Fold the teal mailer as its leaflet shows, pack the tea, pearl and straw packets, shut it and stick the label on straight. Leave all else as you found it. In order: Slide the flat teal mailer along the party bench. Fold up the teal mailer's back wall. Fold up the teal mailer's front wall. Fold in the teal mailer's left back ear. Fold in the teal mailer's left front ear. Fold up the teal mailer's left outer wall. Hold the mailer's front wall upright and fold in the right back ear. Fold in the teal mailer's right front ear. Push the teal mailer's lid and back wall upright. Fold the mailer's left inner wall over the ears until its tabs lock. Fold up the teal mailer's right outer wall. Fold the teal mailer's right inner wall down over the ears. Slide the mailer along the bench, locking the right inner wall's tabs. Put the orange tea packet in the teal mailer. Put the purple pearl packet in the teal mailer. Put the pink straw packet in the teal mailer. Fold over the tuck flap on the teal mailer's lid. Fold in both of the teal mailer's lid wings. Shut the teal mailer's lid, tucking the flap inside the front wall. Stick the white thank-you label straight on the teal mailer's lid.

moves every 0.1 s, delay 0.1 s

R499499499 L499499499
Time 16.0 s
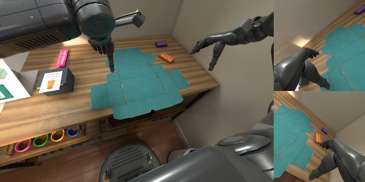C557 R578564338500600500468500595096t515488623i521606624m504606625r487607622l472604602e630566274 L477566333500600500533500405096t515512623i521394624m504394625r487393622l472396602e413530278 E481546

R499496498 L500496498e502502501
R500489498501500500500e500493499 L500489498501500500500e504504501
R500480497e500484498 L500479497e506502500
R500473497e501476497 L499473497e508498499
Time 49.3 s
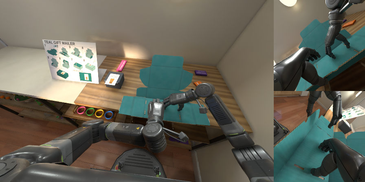C551 R557638326499600501402499518073t515502624i521591625m504591625r488591621l473591608e609609256 L530621313508593535480536409076t514500624i521410626m504409626r487408622l472407608e451619287 E506548

Rt499505501 L502507536487495502500t501490500e508490513
L503512534487498502500t501491500e505490512
Rm501503501 L503516530487500502500e503493508
Rt498506500 L502514522490500501500
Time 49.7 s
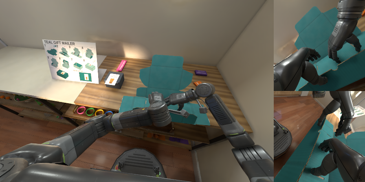C551 R557638326499600501402499518073t515502625i521591626m504591625r488591621l473592608e609609256 L531624326503598519486519403072t514497624i521410626m504409626r487408622l472407608e455615291 E506548

Rt499506500i500499500m500499500 L499500502497500500500
Rt500512500i500495500m500497500 L497486482503500499500
Rt500517500i499492500m500495500 L496479469506502499500
Rt500514500i500494500m500497500 L495479467505504499500t501496501
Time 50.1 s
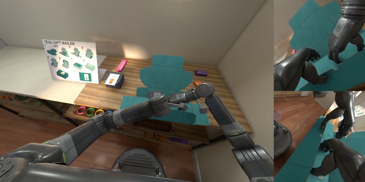C551 R557638325499600501402499518073t516502624i521590626m504591625r488591621l473592608e609609256 L531624326502599512486512402069t515494624i521410626m504409626r487408622l472407608e456615291 E506548

Rt500511500i500496500 L492480475502505500500t501498501
Rt500508500i500498500m500499500 L489482484499506501500t501500500
Rt500506500 L487482489498507501500t500502500
Rt500505501i500499501 L489482489498508500500t500504500e512519472
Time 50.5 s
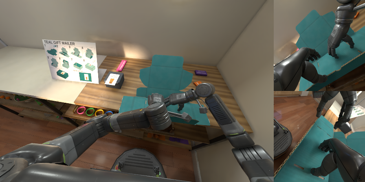C551 R557638326499600501402499518072t516502624i521589625m504590625r488591621l473592608e609609256 L528616316503599516480516403066t515491625i521410626m504409626r487408622l472407608e455615291 E506548

Rt499504501m500500501 L490487492498506500500t500505500e524530451
Rt499504501i500501500 L493495495e520522460
L497499500500500501500e508506486
Rt500502500
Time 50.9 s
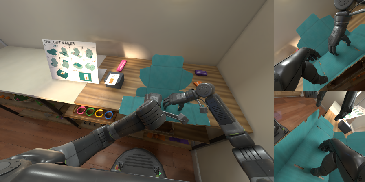C551 R557638326499600501402499518072t515502624i521589626m504590625r488591621l473592608e609609256 L525611312505599513472514405071t515496625i521410626m504409626r487408622l472407608e461623279 E506548

hold
hold
hold
L500500502
L500500503
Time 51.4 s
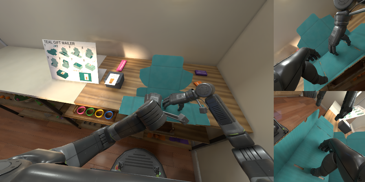C551 R557638325499600501402499518072t516502624i521589625m504590625r488591621l473592608e609609256 L525611312504599514473514405071t515496625i521410626m504409626r487408622l472407608e461623278 E506548

hold
hold
hold
Lt500487500i499498501m500514500r500515500l497501501
Lt500471500i501483497m499510502r498513501l497514504
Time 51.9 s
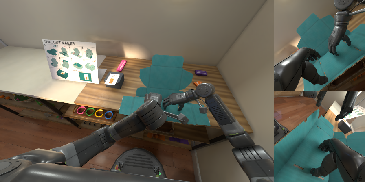C551 R557638325499600501402499518072t516502624i521589625m504590625r488591621l473592608e609609256 L525611313504599514473514405071t515496625i521410626m504410626r487409622l472407608e461623278 E506548

Lt500467497i502483496m499516497r498517498l497516504
Lt503463490i503483495m500516496r499516497l498516503
Lt506463482i503484493m501516495r501516496l501515501
Lt507467479i502485493m501515494r502515495l503515500
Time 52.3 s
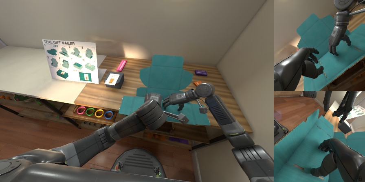C551 R557638325499600501402499518072t516502624i521589625m504590625r488591621l473592608e609609256 L525611313504599514473514405030t517455620i523390622m504431623r486432620l468425612e461623278 E506548

Lt507472475i501487492m501514493r502514494l505514499
Lt506478478i501488492m501514492r502514493l505514498
Li501488491m501513491r502513492l505513497
Li501488490m500512490r502512491l505513496
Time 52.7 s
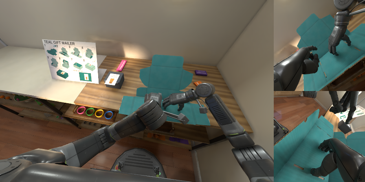C551 R557638325499600501402499518072t516502624i521589625m504590625r488591621l473592608e609609256 L525611313504599514473514405000t525420592i525372612m505449614r488450612l474444611e461623278 E506548

Li501490491m500511490r501511491l505513495
Li501490490m499510489r501510490l504513494
Lt504501500m501509489r501510489l506508495
L494500504499504500500t505501500m500508488r501509489l506505496e490498507
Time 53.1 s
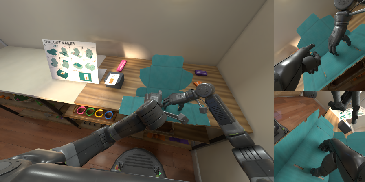C551 R557638325499600501402499518072t516502624i521589625m504590625r488591621l473592608e609609256 L525611313504599514473514405000t527416587i527358599m505463601r490464600l475459606e461623278 E506548

L482500507498511501500t505501500m501507488r501507489l506505496e472496515
L473499510497517502500t501501500m500506488r501507488l505504496e457493520
L469499510496520502500t497500501m500503491r501505488l504503496e450488522
L470499510496520502500t496500500m500500493r501503491l504501497e446483522
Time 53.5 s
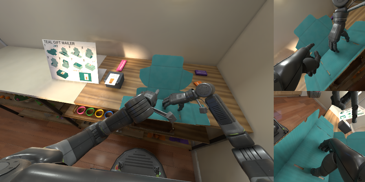C551 R557638325499600501402499518072t516502624i521589625m504590625r488591621l473592608e609609256 L517611315504599510457511410000t532417587i527356597m505472585r491474585l480466601e452621283 E506548

L470499509496519503500t496500500m500499495r500500493l504501497e449484515
L470499509496519503500t497500500m500498496r500499495l504501497
L471499509496520502500m500498496r500498495l503501497
L471501511496519502500m500498496r500498495l503501497
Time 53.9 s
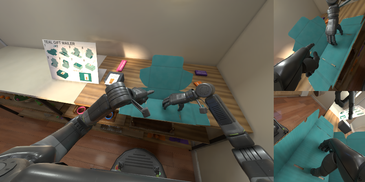C551 R557638325499600501402499518072t516501624i521589625m504589625r488591621l473592608e609609256 L505611318502600505434505425000t527417588i527356597m505471578r492475575l482468597e432615289 E506548

L471503514496519503500m500498496r500498496l503501497
L469508520496519504500m500498496r499498496l503501497
L467515528496519505500m500497496r499498496l503501497
L466520534497519506500m500497496r499497496l502500497
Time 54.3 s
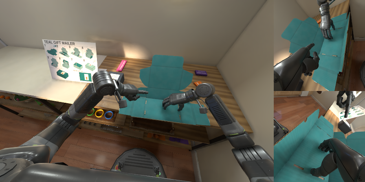C551 R558638325499600501402499518072t516501624i521589625m504589625r488591621l473592608e609609256 L493613324498600500416498445000t526417588i527356597m505468573r491472569l484469594e418611288 E506548

L465523536497519506500m500497496r500497496l502500497
L465523536498519506500m500497496r500497497l502500497
L465523536498519506500m500497497r500497497l502501496
L471521537498517507500m500497497r500497497l502501496
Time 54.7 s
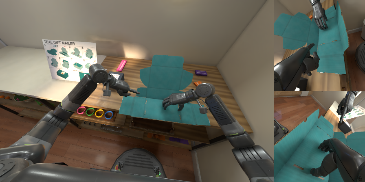C551 R558638325499600501402499518072t516501624i521588625m504589625r488591621l473592608e609609255 L478622338489599498405489469000t526417588i527356597m505464568r491468564l485470590e409605289 E506548

L480521540498514507500m500497497r499497497l502501496
L495520543498509508500r499497497l502501496
L508520547498504510500r499497498l501501496
L520519540499504507500l501501496
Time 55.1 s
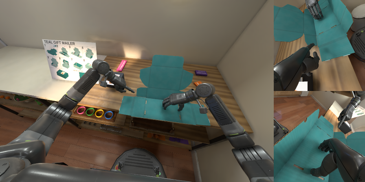C551 R558638325499600501402499518072t516501624i521588625m504589625r488591621l473592608e609609255 L472630354479598496403478486000t526417588i527356597m505460564r490464559l486471586e412600296 E506548

L528519523501507499500l501501496
L525512503502511493500l501501496
L513499490502512491500l501500496
L506490480501509492500i501498497l500500496
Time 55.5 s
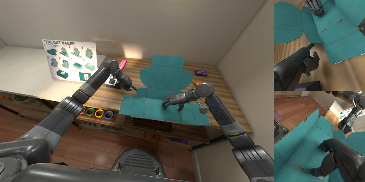C551 R557638325499600501402499518072t516501624i521588625m504589625r488591621l473592608e609609255 L480636361480598499402480497000t526417588i526357597m505460564r490462558l486472582e424598303 E506548

L508489471500503492500i502496494l500500496
L516491467500499493500i502496494l501501495
L525494469499498495500i502498496l501501495
L532498477i502501500l501501495
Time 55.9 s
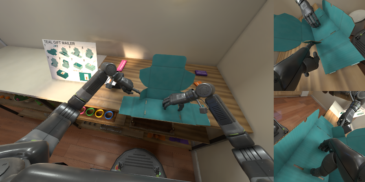C551 R558638325499600501402499518072t516501624i521588625m504589625r488591621l473592608e609609255 L485632350490600501400490501000t526417588i527354594m505460564r490462558l484472579e419602298 E506548

L537504486499499499500i502503504l500500496
L538510495500498500500i501504506l501500496
L537515505500498500500i500504506l501499496
L531517513500498500500i498505506l501499496
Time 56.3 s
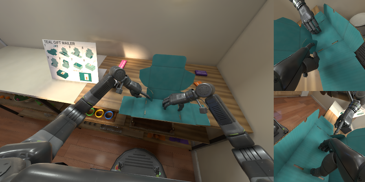C551 R558638325499600501402499518072t516501624i521588625m504589625r488591621l473592608e609609255 L499634345491600500400491499000t526417588i528358598m505460564r490462559l483473574e425606297 E506548

L522518518i496502503l501499496
L504511513i495498498l501499496
L482499502i496493492l500499496
L465491497i495495494l500499496
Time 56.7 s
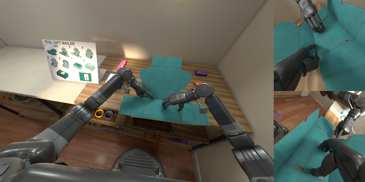C551 R557638325499600501402499518072t516501624i521589625m504589625r488591621l473592608e609609255 L505639350492600500400492498000t526417588i525359600m505460564r490462559l483472569e434606299 E506548

L458489501i498495494l500498496
L457490508500499500500i503496494l501498496
L457492513i505497496l500498497
L457494505500498501500i504499499l500498497
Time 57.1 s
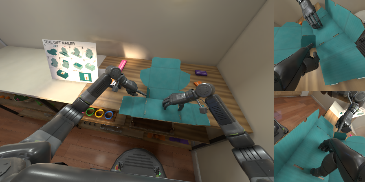C551 R558638325499600501402499518072t516501624i521589625m504589625r488591621l473592608e609609255 L489635350492600500400492497000t526417588i524354594m505460564r490462559l482470564e423605297 E506548

L457496488500497501500l500498497
L462498468499497500500i500502503l500498496
L470500457499496500500l500498497e463508463
L480501453499495500500l500498497
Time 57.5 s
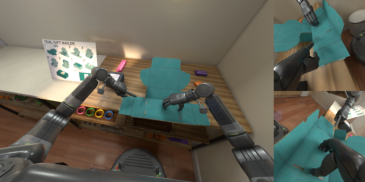C551 R558638325499600501402499518072t516501624i521588625m504589625r488591621l473592608e609609255 L473634343492600500401492493000t526417588i527354594m505460564r490462559l481467560e409604289 E506548

L485502450500494501500l500498497
L488502448499494501500l500497497
L491503448499494500500l500497497
L494505448499495500500l500497498
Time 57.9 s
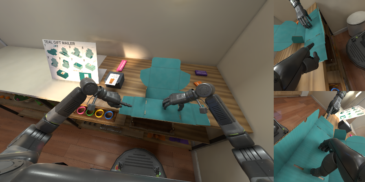C551 R558638325499600501402499518072t516501624i521588625m504589625r488591621l473592608e609609256 L467635323491600499402491485000t526417588i527355595m505460564r490462559l480465556e396606273 E506548

L498508450499496500500
L509509460499497500500l500499499
L524509480
L529504503500501500500e525521513
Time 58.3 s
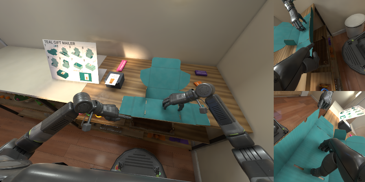C551 R558638326499600501402499518072t515501624i521588625m504589625r488591621l473592608e610609256 L468638305492600499402492480000t526417588i527355595m505460564r490462559l479462555e387604259 E506548

L521495524500503500500
L515489534500505500500
L516488537499506500500i500499498
L523492533499506500500i499496494
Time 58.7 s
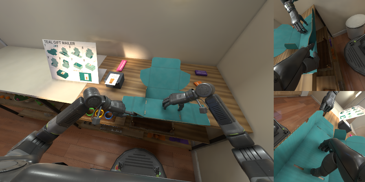C551 R558638326499600501402499518072t516501624i521588625m504589625r488591621l473592608e609609256 L476636313491600499402491485000t526417588i528356596m505460564r490462559l479462554e396610268 E506548

L529495528500506500500i498495494
L535498520501507500500i496495494
L538502511500507500500i496496494
L532504504500505500500i497496493
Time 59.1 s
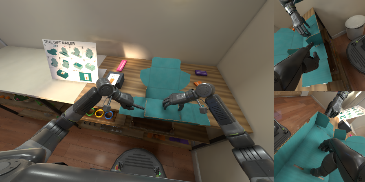C551 R558638325499600501402499518072t516501624i521588625m504589625r488591621l473592608e609609255 L488634323491600500401491494000t526417588i526353592m505460564r490462559l479462554e409611281 E506548

L517503501i501496494
Li505496494
L500500500i508497494
Li509500499
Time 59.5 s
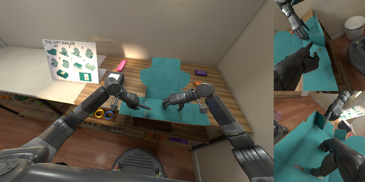C551 R557638325499600501402499518072t516501624i521589625m504589625r488591621l473592608e609609256 L494635323491600500400491497000t526417588i527349587m505460564r490462559l479462554e415612285 E506548

Li507502503
L500500501500501500500i503503504
L506503497500502500500i496504506
L518507490500505500500i490506509
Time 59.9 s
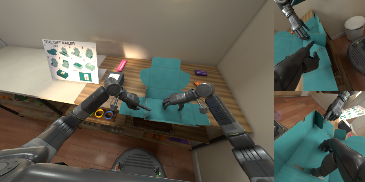C551 R558638325499600501402499518072t516501624i521589625m504589625r488591621l473592608e609609255 L494635323491600500400491498000t526417588i533352591m505460564r490462559l479462554e415612285 E506548

L524511482500507500500i487509511
L520513478500507500500i488508509
L505510486500505500500i494502501
L485501504i504495494
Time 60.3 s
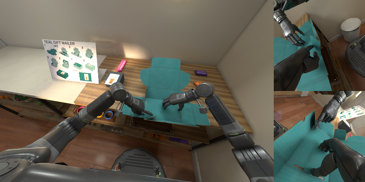C551 R557638325499600501402499518072t516501624i521589625m504589625r488591621l473592608e609609256 L501639315492600501401492506000t526417588i517361601m505460564r490462559l479462554e419615284 E506548

L467494516500499500500i513495495
L456492513499494499500i513495495e468492487
L453495500499489498500i513496495
L452498489500485497500i506496494
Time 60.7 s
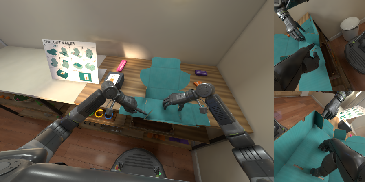C551 R557638325499600501402499518072t516501624i521589625m504589625r488591621l473592608e609609255 L488637319493600500400493502000t526417588i529356597m505460564r490462559l479462554e411613281 E506548

L455502482501483495500i498499498
L463509477501482492500i494499500
L472514474502483491500
L474517473502483491500e468483434
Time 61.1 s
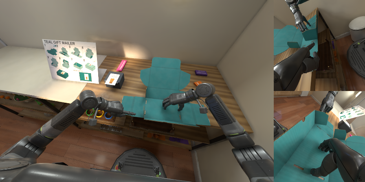C551 R558638325499600501402499518072t516501624i521588625m504589625r488591621l473592608e609609256 L472639311502600501402502478000t526417588i529355595m505460564r490462559l479462554e393609262 E506548

L480513478502486493500i499502502
L488508488501492496500
hold
hold
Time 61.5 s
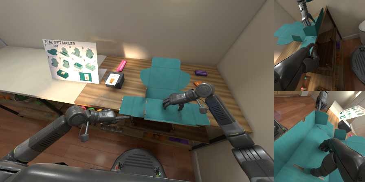C551 R558638326499600501402499518072t515501624i521588625m504589625r488591621l473592608e609609256 L465644304510599505408511463000t526417588i527357597m505460564r490462559l479462554e383603242 E506548

hold
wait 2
L502500501
L502500500
hold
